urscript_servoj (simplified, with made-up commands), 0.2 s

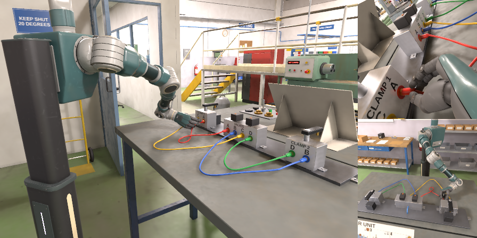R joints 72 14 -121 49 -136 99 33, 650 -294 53, 66 -63 -41, -69 -72 -2, 2, tips 14 38 124, 23 56 124, 6 55 124, -10 41 63, -21 40 56. Torso joints 809. Base. Camera -586 -657 415, 90 35 -26, 36 -93 -2
servoj([1.2559, 0.2442, -2.1166, 0.8623, -2.3685, 1.7320, 0.5684])
rq_move(249)
set_thumb([0.014, 0.038, 0.124])
set_index([0.023, 0.056, 0.124])
set_middle([0.006, 0.055, 0.124])
set_ring([-0.010, 0.041, 0.063])
set_little([-0.021, 0.040, 0.056])
set_torso([0.809])
set_base([0.000, 0.000, 0.0000])

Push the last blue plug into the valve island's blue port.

servoj([1.2572, 0.2481, -2.1169, 0.8766, -2.3718, 1.7437, 0.5835])
rq_move(255)
set_thumb([0.015, 0.044, 0.122])
set_index([0.023, 0.054, 0.124])
set_middle([0.006, 0.053, 0.124])
set_little([-0.021, 0.040, 0.057])
set_base([0.000, 0.000, -0.0010])
